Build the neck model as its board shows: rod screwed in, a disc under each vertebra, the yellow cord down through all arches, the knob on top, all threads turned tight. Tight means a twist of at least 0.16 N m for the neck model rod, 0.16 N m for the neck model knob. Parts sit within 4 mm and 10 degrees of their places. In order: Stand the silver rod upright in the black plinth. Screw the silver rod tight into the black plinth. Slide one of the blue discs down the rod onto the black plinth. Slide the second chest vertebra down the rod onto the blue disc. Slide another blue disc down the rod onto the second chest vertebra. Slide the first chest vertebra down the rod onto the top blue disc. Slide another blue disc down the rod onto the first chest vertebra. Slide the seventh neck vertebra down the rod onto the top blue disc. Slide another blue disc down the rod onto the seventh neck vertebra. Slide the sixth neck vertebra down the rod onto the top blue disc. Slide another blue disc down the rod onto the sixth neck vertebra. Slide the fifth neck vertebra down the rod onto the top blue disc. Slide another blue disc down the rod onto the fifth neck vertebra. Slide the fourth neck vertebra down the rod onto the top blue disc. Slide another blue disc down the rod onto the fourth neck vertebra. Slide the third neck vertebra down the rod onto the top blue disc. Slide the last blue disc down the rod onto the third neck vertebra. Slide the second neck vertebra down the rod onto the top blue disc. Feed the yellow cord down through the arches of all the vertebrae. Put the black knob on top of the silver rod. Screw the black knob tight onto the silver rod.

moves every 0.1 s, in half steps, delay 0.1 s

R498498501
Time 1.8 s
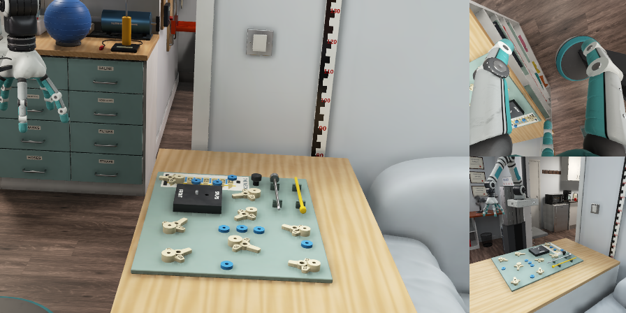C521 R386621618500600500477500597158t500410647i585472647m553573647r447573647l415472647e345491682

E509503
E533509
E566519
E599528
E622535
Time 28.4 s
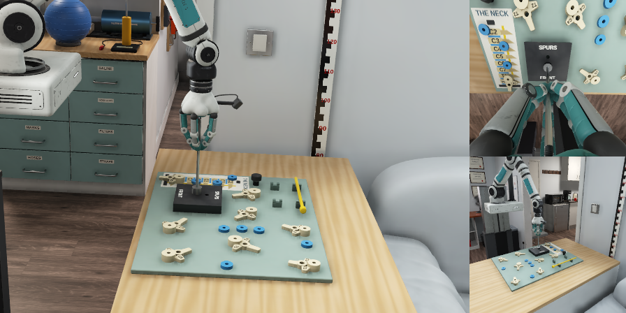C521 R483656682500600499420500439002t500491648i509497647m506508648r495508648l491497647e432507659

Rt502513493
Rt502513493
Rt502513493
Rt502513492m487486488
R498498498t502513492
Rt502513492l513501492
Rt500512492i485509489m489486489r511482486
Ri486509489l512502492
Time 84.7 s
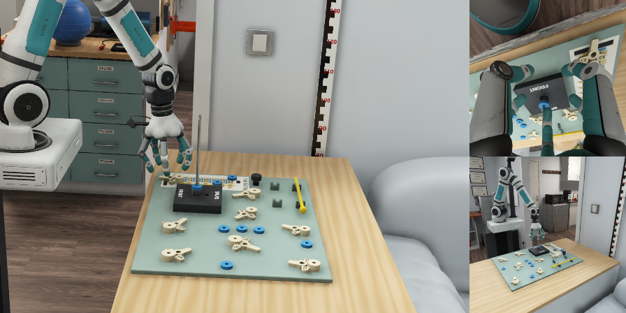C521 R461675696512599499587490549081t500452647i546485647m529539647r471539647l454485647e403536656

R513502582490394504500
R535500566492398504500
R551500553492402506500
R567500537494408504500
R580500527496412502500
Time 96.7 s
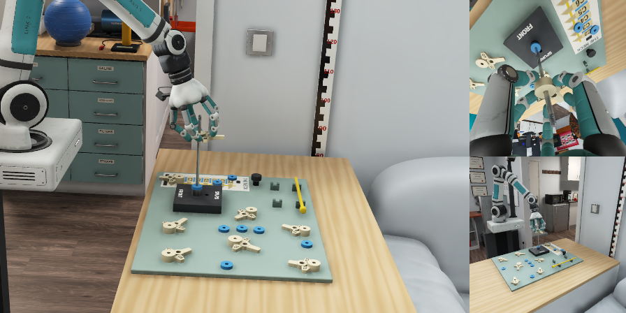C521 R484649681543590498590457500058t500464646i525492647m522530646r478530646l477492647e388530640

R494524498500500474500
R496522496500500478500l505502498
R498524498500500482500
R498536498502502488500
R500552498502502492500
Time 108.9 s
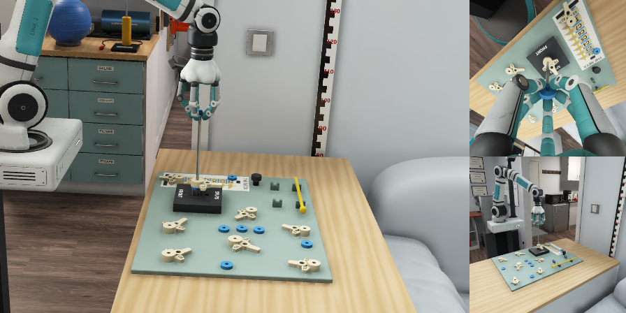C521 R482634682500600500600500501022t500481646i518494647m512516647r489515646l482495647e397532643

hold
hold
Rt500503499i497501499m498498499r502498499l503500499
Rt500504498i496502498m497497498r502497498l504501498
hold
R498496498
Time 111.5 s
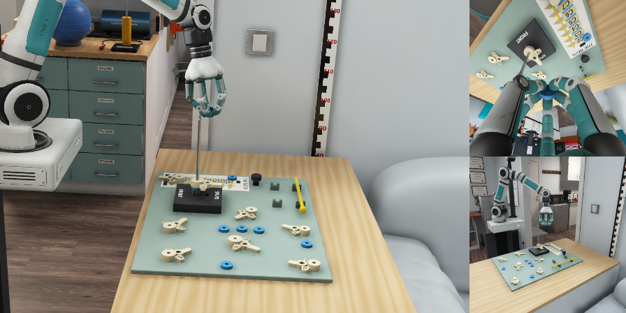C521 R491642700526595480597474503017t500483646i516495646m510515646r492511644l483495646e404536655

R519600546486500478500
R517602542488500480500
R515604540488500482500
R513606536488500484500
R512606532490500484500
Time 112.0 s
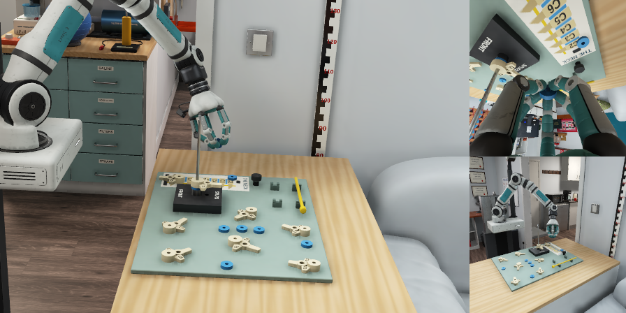C521 R496670712541585468591459507017t500483646i516495646m510515646r492511644l483495646e417550675

R508600520494498488500t500505498m501496499l505498498
R504592510498498494500
R502566500
R498540498
R498524498
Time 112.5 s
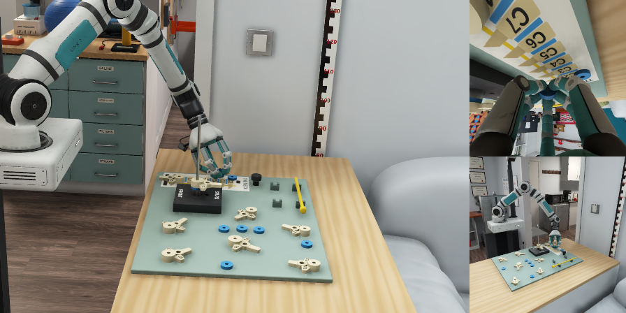C521 R498691716546582466588454509016t500484646i516495646m511515646r492511644l483495646e424563686

R498518498
R498510498
hold
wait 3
Rt500502499i498502499m500498499l503499499
R498494498t500499500i499500500m500499500l501500500
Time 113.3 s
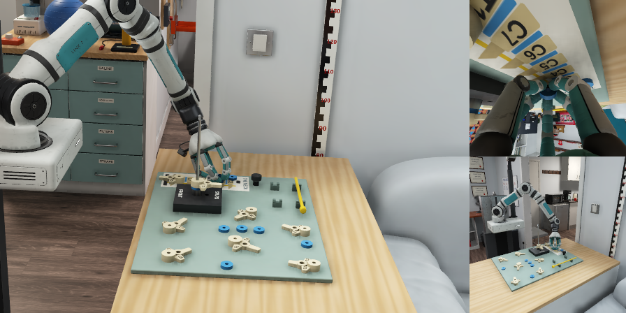C521 R498694716546582466588454509016t500484646i516495646m511515646r492511644l483495646e425564687

Ri501500500m500501500r500501500l499500500
R498494500t500499500m501501500r499501500l499499500
R496494500i501500500r499502500l499499500
R492494502t500499500i502500500m502501500r498502500l499499500
R490496502t500494500i505499500m504504500r497504501l495497500
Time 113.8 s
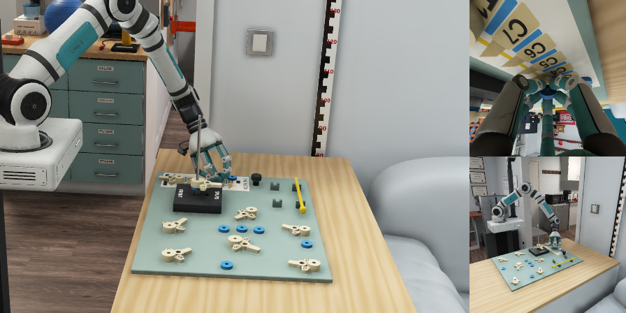C521 R497692716546582466588454509020t500482646i518494646m511517646r491512644l481495647e424564687

R490496504t500490500i509497500m506507500r494508501l492496500
R492494504t500488500i512496501m507509501r492511502l489496500
R492494504t500488500i513496501m508510501r491513502l488496500
R492494502t500490500i511496500m507509500r492512501l489496500
R494492502i507498500m504506500
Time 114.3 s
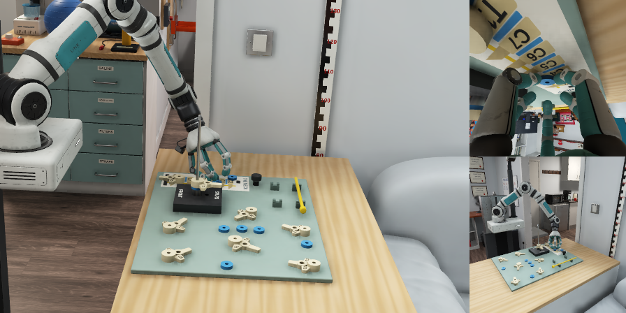C521 R495692717546582466588454509051t500466646i532490647m520528647r481526646l468490646e423563687

R496484500506500508500m502503500
R500476496512500518500
R504464492522500530500
R504456490529502538500
R506460492533500544500
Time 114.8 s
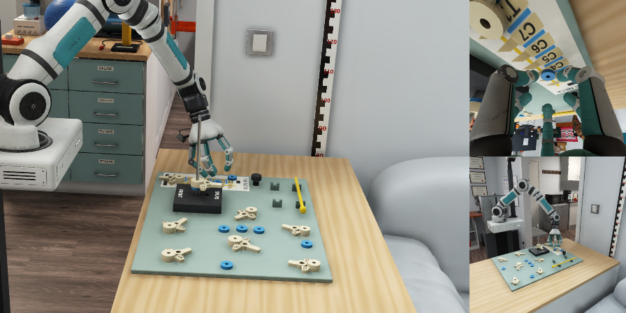C521 R495685717528594479596472504059t500463646i535489646m522530647r478530646l464488647e424556678

R508480492535500546500
R508498494531500542500
R504514496520500526500
R500520500
R496514500
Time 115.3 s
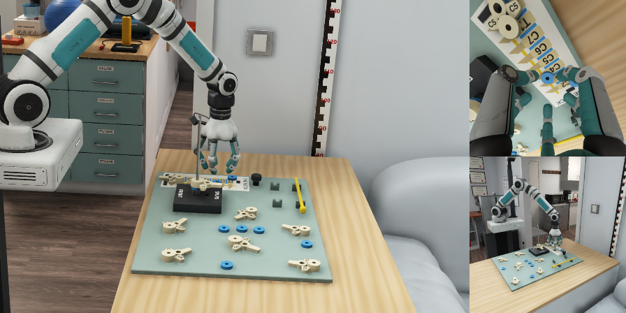C521 R496686717500600500600500501059t500463646i535489646m522530647r478530646l464488647e431558671

hold
R498498496
hold
hold
R498512498l501500500
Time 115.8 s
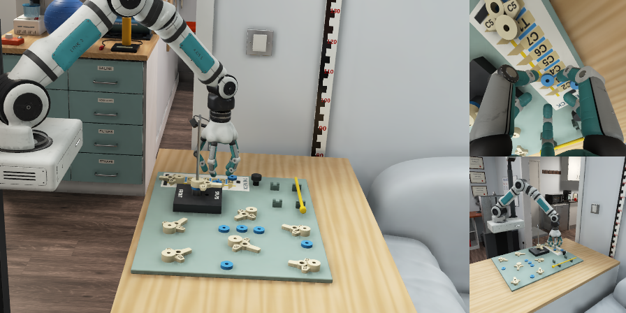C521 R496686717500600500600500501059t500463646i535489646m522530647r478530646l464488647e431558672

R498526498t500503500i496501500m498497500r502497500l504501500
R498534498t500504500m497496500l505502500
R498534498t500504500i495501500r502497500
R496526498t500504500i495501500m497496500r502497500l505502500
R498516498t500504500i496502500m497496500r502497500l505502500
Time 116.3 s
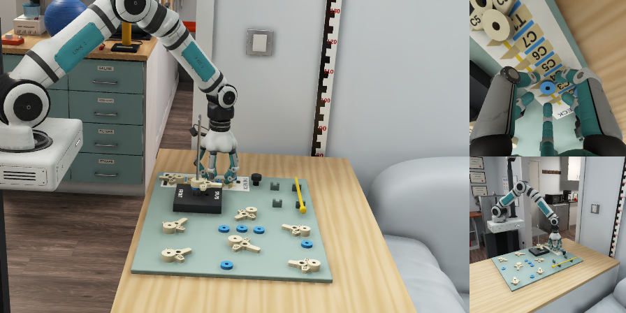C521 R496695717500600500600500501050t500467646i531490647m519527647r480527646l469490647e434562674

R498506498t500504500i496502500m497496500r502497500l505502500
Rt500504500i496502500m497496500r502497500l505502500
Rt500504500i495501500m497496500r502497500l505502500
Rt500504500i495501500m497496500r502497500l505501500
Rt500504500i495501500m497496500r502497500l505501500
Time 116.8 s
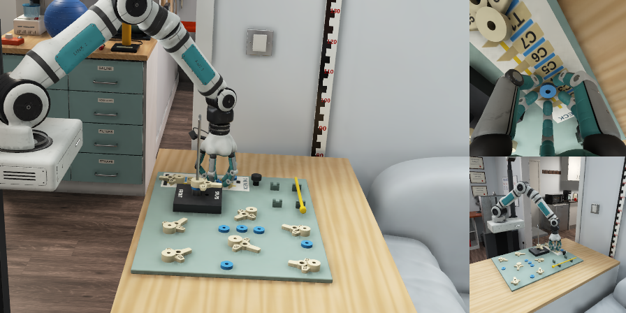C521 R496696717500600500600500501038t500474646i525492647m515521647r483523646l476492647e435563674

Rt500504500i495502500m497496500r502497500l505501500
Rt500504500i495502500m497496500r503497500l505502500
Rt500504500i495502500m497496500r503497500l505502500
Rt500504500i495502500m500499500r503496500l501500500
Rt500504500i500500499r502496500
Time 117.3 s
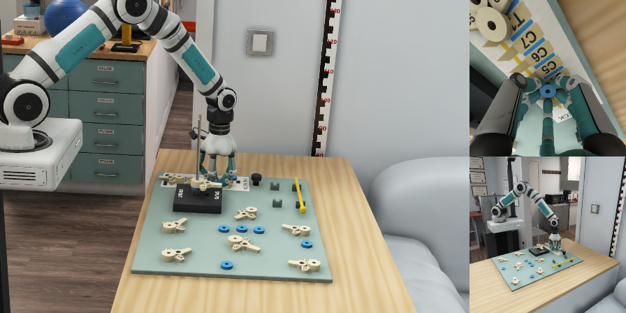C521 R496695717500600500600500501028t500479646i519494647m513517647r486520646l481493647e435563674

Rt500499500i500500499m500500499r502496500l500500499
Rr503496500
Rt500502499i497501499m498497499r501499499l503501499
hold
R498496498
R498484498t500502500m498498499
R498468498
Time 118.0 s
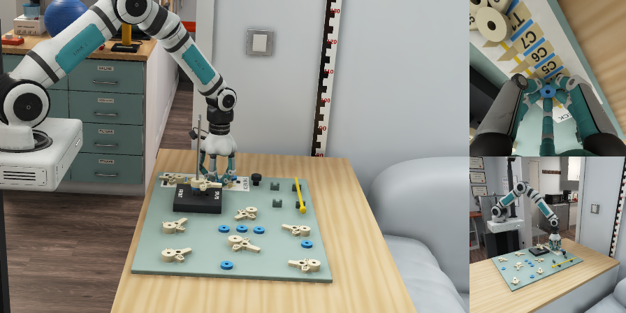C521 R496695717500600500600500501025t500480646i519494647m513517647r488517646l481494647e434562674

R498438496
R496414494
R492394482
R488384470
R487380464
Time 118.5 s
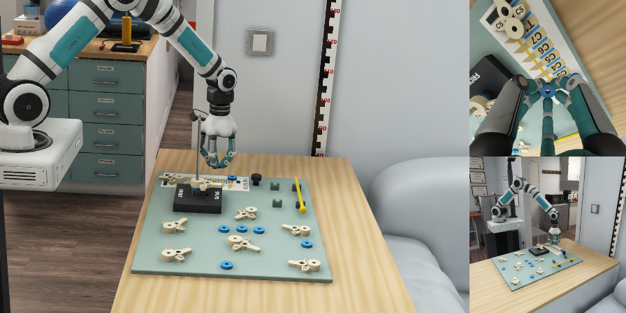C521 R495675714501600500600499501025t500480647i519494647m512517647r488517646l481494647e425550666

R485380464
R485382462
R485382460
R483384454
R479390448
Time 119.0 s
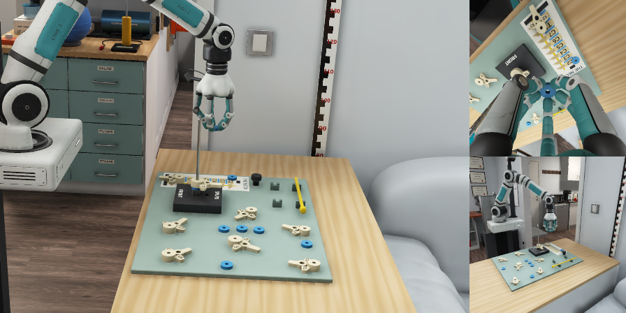C521 R492646705501600500600499501025t500480647i519494647m512517647r488517646l481494647e413540656

R473404432
R469426418
R471466420
R475504432
R483526456
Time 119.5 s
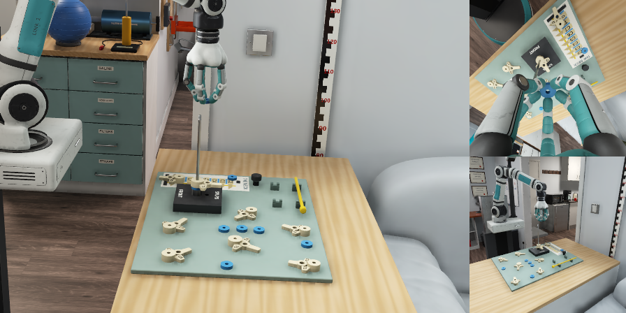C521 R484625686501600500600499501025t500480647i519494647m512517647r488517646l481494647e396532642

R490528478
R496520492
hold
hold
hold
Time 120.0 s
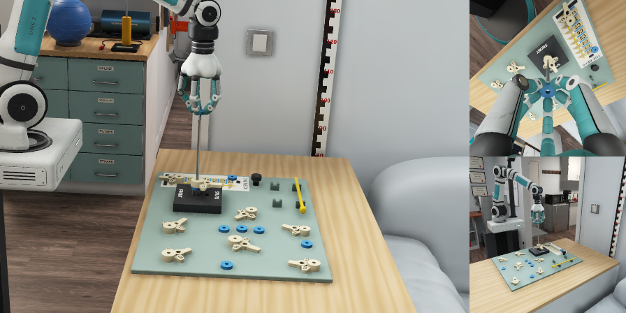C521 R483630681500600500600500501025t500480647i519494647m512517647r488517646l481494647e396531642

hold
R498500500
hold
R498500500
hold
R498500498
hold
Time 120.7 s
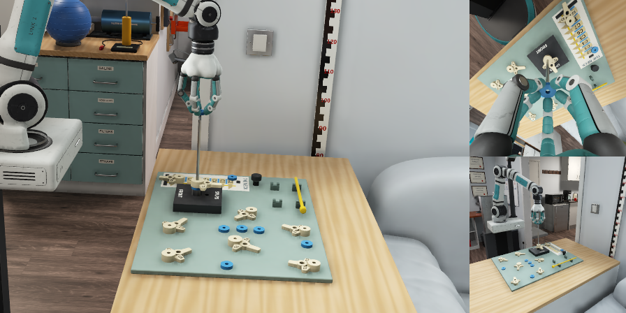C521 R483631682500600500600500501025t500480647i519494647m512517647r488517646l481494647e396531642

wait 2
R496498498
R496500498
R496504498
R498506498
R498508498
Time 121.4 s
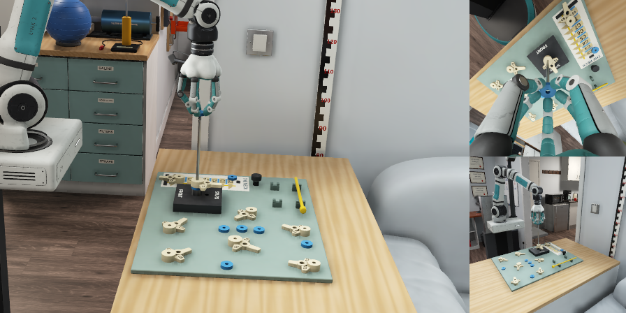C521 R482632682500600500600500501025t500480647i519494647m512517647r488517646l481494647e396532642

R498510496
R498510496
R498508498
R498508498
R498508498
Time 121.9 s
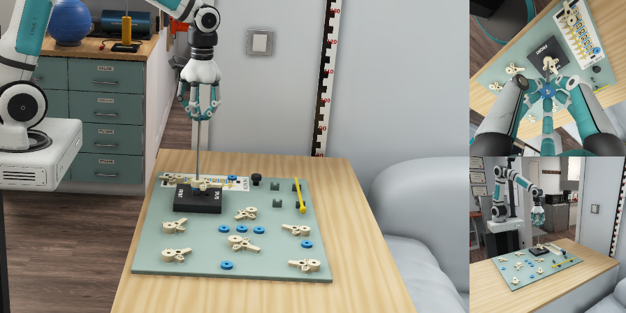C521 R482634682500600500600500501025t500480647i519494647m512517647r488517646l481494647e397532643

R498506498
hold
R498498498
hold
Rt500501500i501500500m500501500r500501500l499500500
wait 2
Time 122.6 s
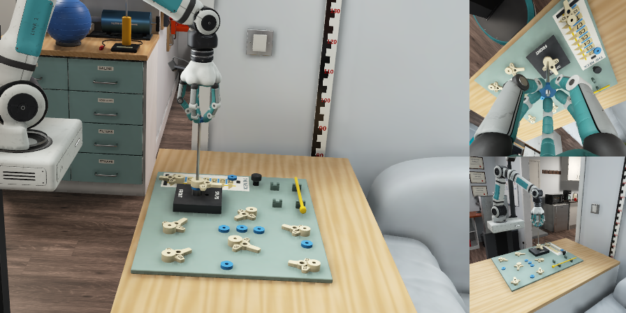C521 R482636682500600500600500501026t500480647i519494647m513518647r488517646l480493647e397532643

Rm501500500r499500500
hold
Rm501500500r499500500l499500500
Rr500501500
Rm500501500r500501500
hold
Rm500501500l499499500
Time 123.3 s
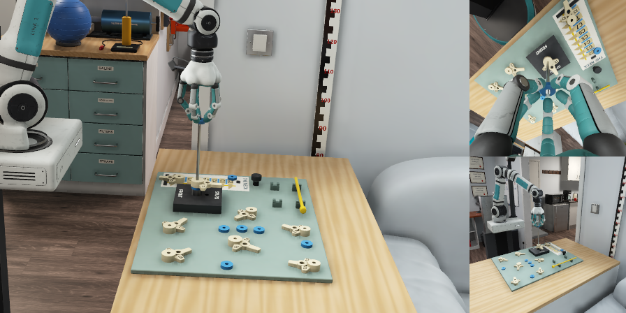C521 R482636682500600500600500501028t500481647i520494647m513519647r487518646l479493647e397532643

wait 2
R498506498502500494500
R496516498502500486500m501500500l499500500
R494524498500500474500
R494530496499500464500
R492532498501500458500m500501500
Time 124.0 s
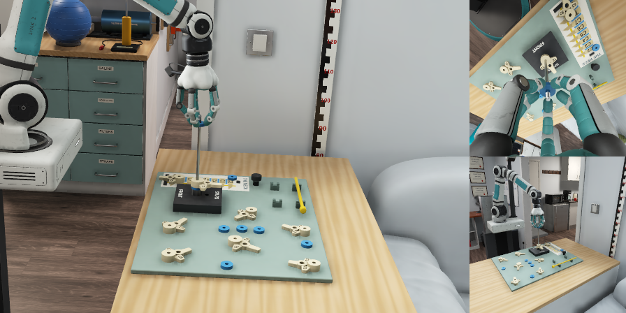C521 R482640682514599500599486501028t500480647i520494647m514520648r487519646l478493647e391531641

R492530498501500458500m500501500
R492528496501500460500t500501500l499500500
R492526498501500464500
R492524500500500470500
R494524498500500474500
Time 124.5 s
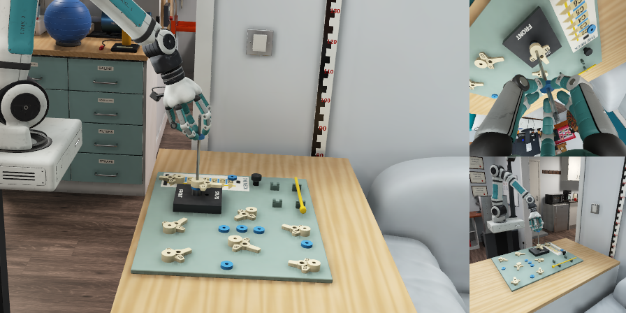C521 R481648682548588500588452501029t500480648i520494647m514520648r487519646l477493647e384530638

R496526498500500478500
R498530498500500484500
R498550498502500490500
R500574498
R502586498
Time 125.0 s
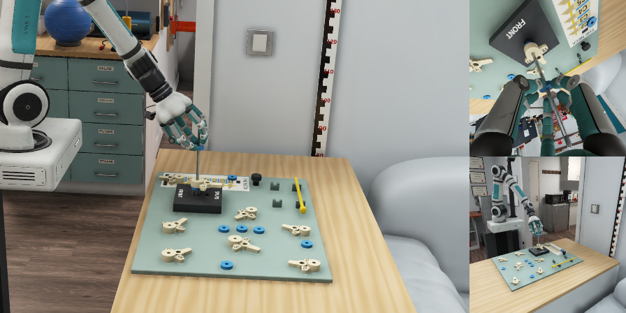C521 R480658682560580501580440500029t500481648i520494647m514520648r487519646l477493647e392531644

R502582500
R500562498
R500540498
R500518498
R500504498
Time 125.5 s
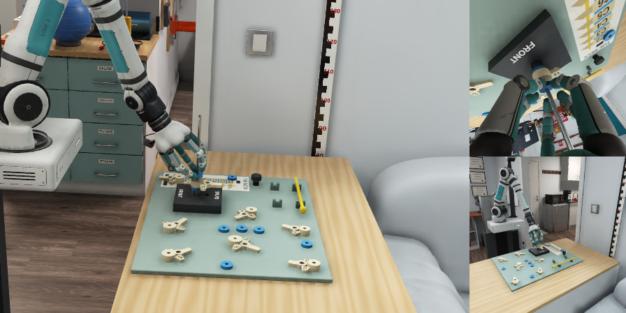C521 R481676682560580501580440500029t500481648i520494647m514520648r487519646l477493647e404536653

hold
hold
hold
R490496498500500504500t500498499i500499500m498496499r501498500l504501499
R478494496500500508500t500494499i503498500m500499499r499501500l500500499
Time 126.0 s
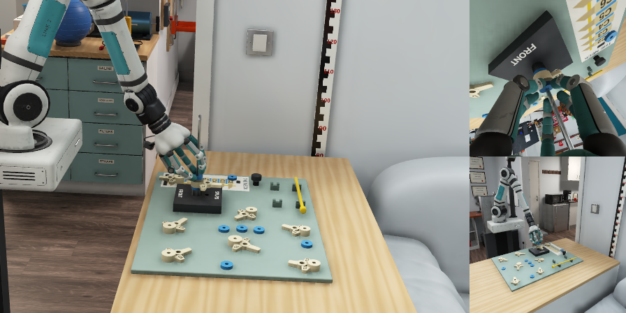C521 R480676682560580501580440500028t500481648i520494647m514520648r487519646l477493647e404535653

R474494496498500514500t500491499i507497500m502503499r497504500l497499499
R478492498500500516500t500490500i510497500m505507500r494507500l492497500
R480490498500500516500t500489500i511496500m507509500r493509500l489496500
R480490498500500518500t500489500i512496500m507510500r493510500l488496500
R482490498500500518500t500489500i512496500m507510500r493510500l488496500
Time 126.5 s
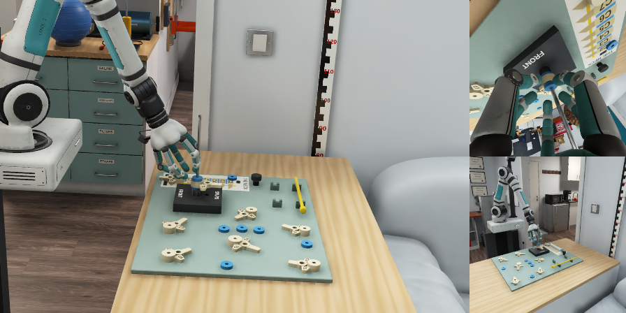C521 R474674681549587500587451501047t500468647i530490647m518525647r482525646l470490646e399533649

R482490498500500518500t500489500i512496500m507510500r493510500l488496500
R478492492500500518500t500489500i511497500m507510500r493510500l489497500
R476494486502502520500
R476492484502504522500m503504500
R476492484502504522500i502499500l498499500
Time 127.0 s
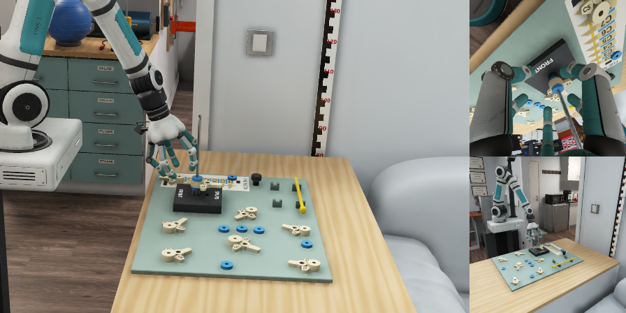C521 R469672680533594500594467499079t500452647i545486647m528539647r472538646l455486646e396532645

R476492486502504522500
R478492484502504522500
R478492484500502520500
R479496464502508518500
R483504422504520514500
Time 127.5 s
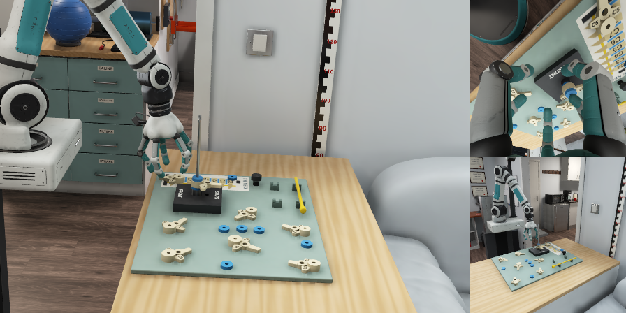C521 R462670676515599500599486496081t500452647i546485647m528539647r472539646l454485646e395531643

R506512392504530510500
R547514397502534508500
R583514411500532508500
R601512421500526506500
R603508421500520504500
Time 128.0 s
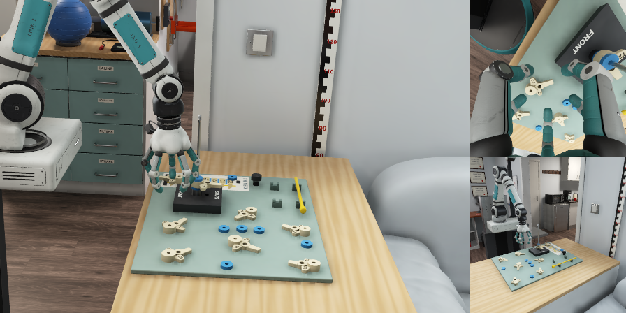C521 R473674651505600501595496469081t500452647i546485647m528539647r472539646l454485646e407534638

R603506421498518504500
R601506419498516504500
R601506421498516502500
R595514423500514500500
R583530431500512500500
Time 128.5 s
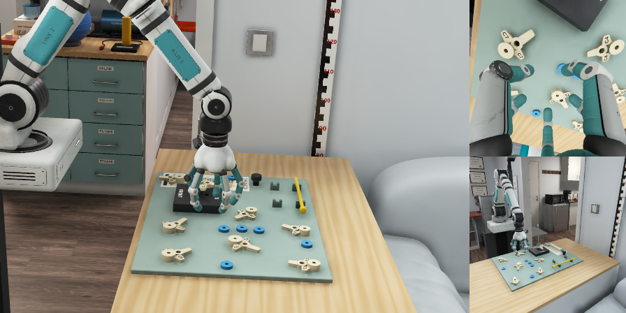C521 R500676631501600501589499454081t500452647i546485647m528539647r472539646l454485646e428544632

R561542449498508502500
R532542474498504500500
R510532492
R498514498
hold
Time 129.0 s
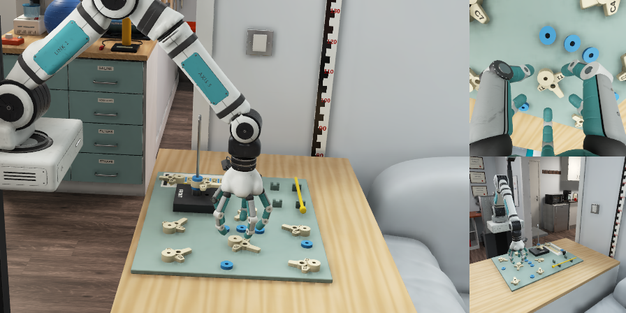C521 R512686622500600500587500450081t500452647i546485647m528539647r472539646l454485646e438553628

R498498500
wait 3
R498498500
hold
hold
R496512500t500501500i499501500m499499500r500499500l501500500
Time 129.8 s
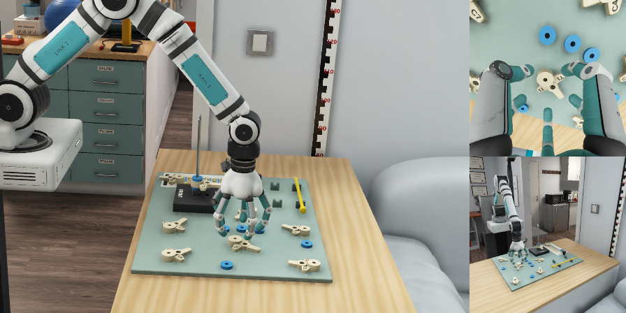C521 R512686622500600500587500450081t500452647i546485647m528539647r472539646l454485646e438553628

R496528502t500505500i495502500m497496500r502496500l504502500
R498536502r503496500
R498534500t500505500i495501500m497496500l504502500
R498526498t500505500i495501500m497496500r503496500l505501500
R498518498t500505500i495501500m497496500r503496500
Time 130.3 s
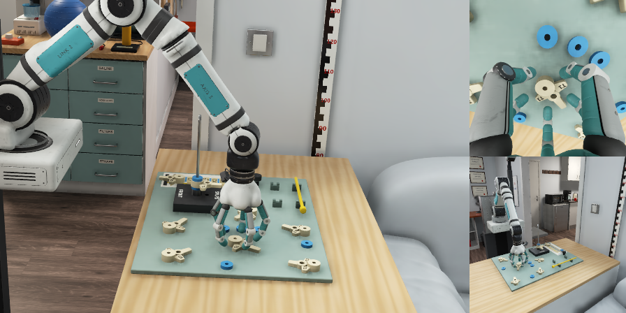C521 R511694622500600500587500450070t500458647i540487647m525535647r474535646l459487646e442557628

Rt500505500i495502500m497496500l504501500
Rt500505500i495502500m497496500r503496500l504501500
R498498500t500505500i495502500m497496500l504502500
Rt500505500i495502500m497496500r503496500l504502500
Rt500505500i495502500m497496500r503497500l504501500
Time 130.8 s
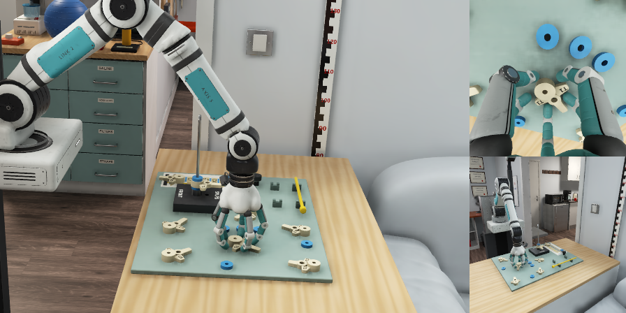C521 R511695622500600500587500450055t500466647i533489647m521529647r478530646l464489646e442557628

Rt500505500i495502500m497496500r503497500l504501500
Rt500505500i495502500m497496500r502496500l504501500
Rt500505500i495501500m497496500r502496500l504501500
Rt500500499i495501500m500499500r499500500l504501500
Rt500500499i495501500m500500499l504501500
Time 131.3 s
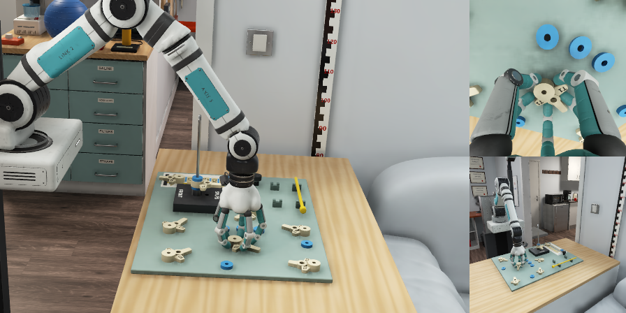C521 R511695622500600500587500450048t500470647i526491647m518526647r480527647l470490646e442557628

Ri495502500l504501500
Ri495502500l504502500
Ri495502500l504502500
Ri495502500l500501500
Rt500502499i496501498m498497499r502497499l504501498
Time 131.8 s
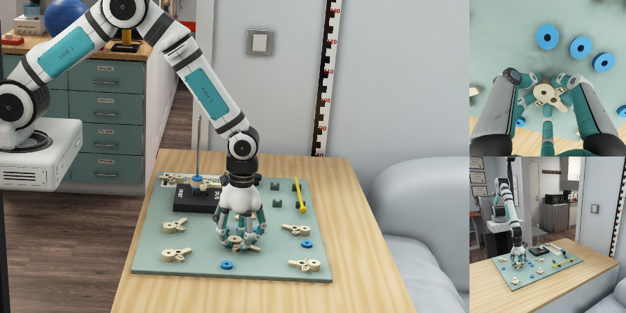C521 R511695622500600500587500450049t500469646i521493648m519526646r479528647l473492647e442557628

Rt500506498i491503495m495492497r506492497l510503496
Rt500510496i486505491m491487494r510487494l515504493
Rt500510496i485505491r509487494l516505493
hold
hold
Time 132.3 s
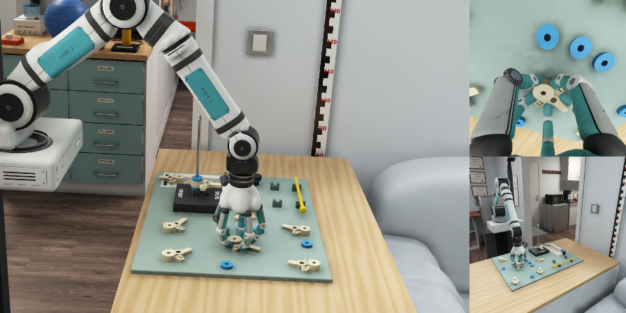C521 R511695622500600500587500450044t500471646i519493646m517524646r481527646l474492646e442557628

R498482498
R498462500l515504493
R494432506i487505493
R490410518500496500500
R477402546500488500500
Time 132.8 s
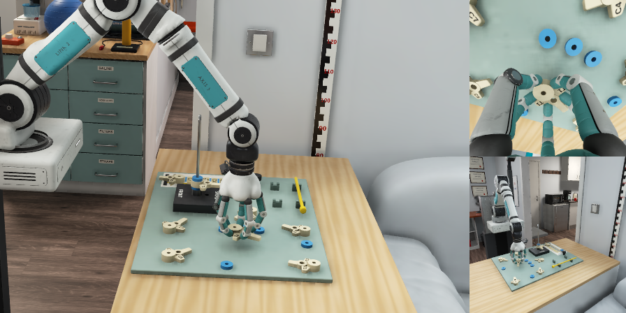C521 R510682624501600500587499451044t500471646i519494646m517524646r481527646l474492646e435550630

R465406574500482500500
R459410587500480502500
R459412589500478502500
R459412589500478500500
R459412589502478500500
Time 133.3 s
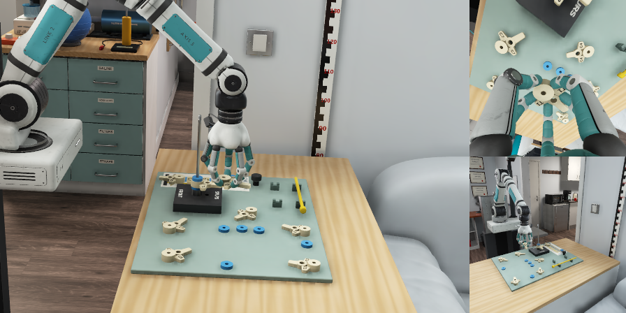C521 R500658647501600499595499468044t500471646i519494646m517524646r481527646l474492646e416538638

R459412587502478502500r507487495
R459412587502478502500
R459412589500478502500
R459414589500478500500
R463424583502480500500
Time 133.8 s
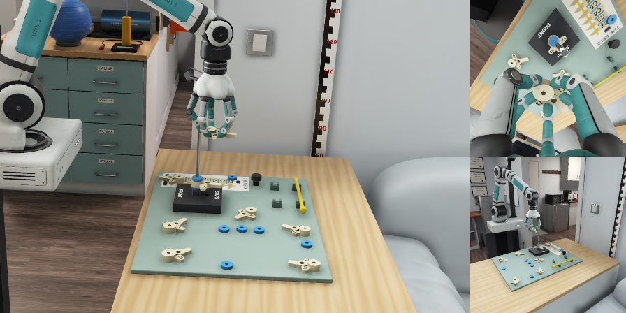C521 R490635671501600499599499488044t500471646i519494646m517524646r481526646l474492646e400532641

R465440572502482502500
R477476548502488502500
R488510524502494500500
R496516508r507487494
hold
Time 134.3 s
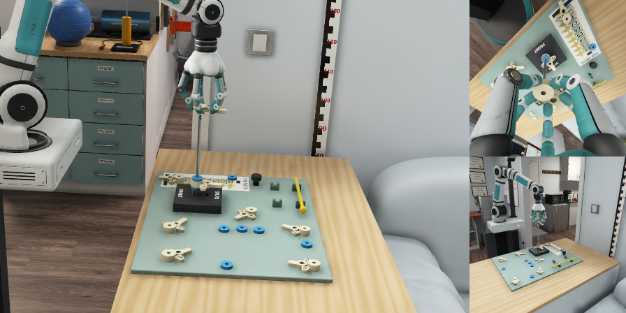C521 R484630683500600500600500498044t500471646i519494646m517524646r481526646l474492646e397532643

hold
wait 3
R498500496
hold
hold
Ri488504494r506486494l516504493
